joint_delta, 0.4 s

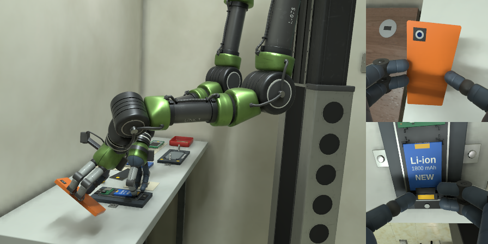R joints -32 2 76 36 -48 122, 431 62 21, 2 6 -100, -31 -95 -6, 28, tips 0 -23 129, 12 21 130, -12 23 130. L joints 14 1 87 38 -81 41, 561 261 94, 57 5 -82, -26 -94 -24, 45, tips 0 31 129, 12 -31 131, -12 -31 131. Torso joints 779. Base. Camera 442 1075 410, -13 -98 -17, -99 13 5

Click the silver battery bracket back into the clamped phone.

R513458583496487504503t500499500i500503500m500501500 L500500500500500500485t500475486i500518493m500518493 B500500500
